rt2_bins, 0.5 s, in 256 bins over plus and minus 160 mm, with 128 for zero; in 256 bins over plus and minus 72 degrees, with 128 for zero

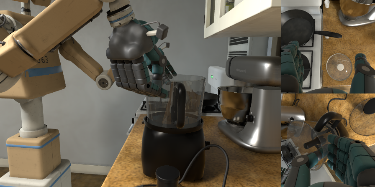R 632 -393 260, 34 36 -87, -56 -67 -49, 0, tips 0 -15 179, 43 9 182, 14 9 182, -14 9 182, -43 9 182. L 657 229 213, 58 0 -82, 0 -100 0, 156, tips 0 97 180, 43 -93 183, 14 -93 183, -14 -93 183, -43 -93 183. Camera 684 -971 346, -14 97 -18, 99 14 0

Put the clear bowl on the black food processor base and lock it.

0 113 146 122 128 128 93 255 128 128 128 128 128 128 128 128 128 128 128 128 128 128 128 128 128 128 128 128 128 0 128 128 128 128 128 128 128 128 128 128 128 128 128 128 128
